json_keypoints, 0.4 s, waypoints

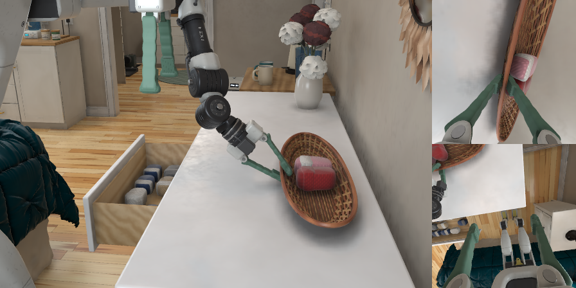R 432 39 1169, 0 0 -100, 0 -100 0, 124. L 670 352 857, 75 3 -66, 66 2 76, 7. Camera 641 -743 1331, -13 93 -34, 99 13 -1
{"right": {"points": [431.8, 39.1, 1289.2, 431.9, 111.1, 1169.1, 431.9, -32.9, 1169.2]}, "left": {"points": [579.9, 348.0, 936.0, 679.2, 352.3, 867.4, 661.7, 351.6, 847.2]}}

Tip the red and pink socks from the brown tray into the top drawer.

{"right": {"points": [431.7, 39.1, 1289.2, 431.8, 111.1, 1169.1, 431.8, -32.9, 1169.2]}, "left": {"points": [579.6, 348.4, 968.5, 676.7, 352.7, 897.3, 663.5, 352.2, 882.2]}}
